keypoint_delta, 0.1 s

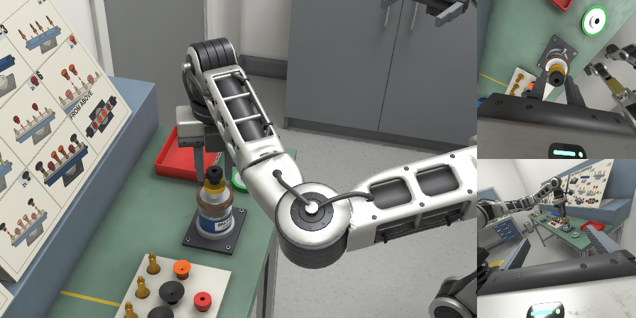R 340 546 1091, -70 7 -71, -70 6 71, 110. L -32 672 762, 0 100 0, 99 0 11, 35. Base. Camera 807, 1 65 76, 100 -1 0

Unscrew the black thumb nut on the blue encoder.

R500500500 L500500500498500478502500523 B500500500
